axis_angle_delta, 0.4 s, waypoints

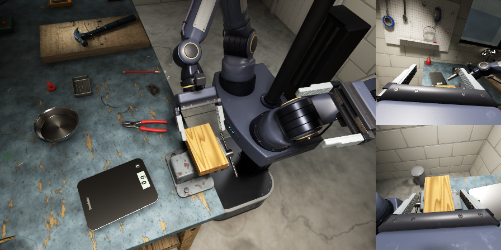R 368 156 200, 0 76 -65, 100 0 0, 110. L 217 313 410, 98 -17 -9, -16 -98 10, 110. Camera 586 495 772, -26 -53 -81, -94 34 8

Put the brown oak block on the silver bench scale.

right position: -0.1 2.3 -4.8; rotation: -0.03 -0.03 1.00 0.6
left position: 0.0 0.0 0.0
